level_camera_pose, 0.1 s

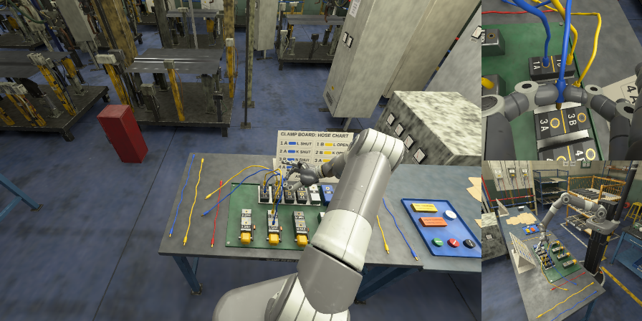R 223 834 686, -73 64 26, 27 -8 96, 4, tips 0 -16 156, 30 102 174, 0 11 159, -30 94 177. Base. Head -13 45. Camera 994, 0 71 70, 100 0 0
R556709421427564526527492596004t500500500i500500500m500500500r500500500 B500500500 E500500

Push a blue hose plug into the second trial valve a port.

R549715421420553529529492595000t500516491m500473482
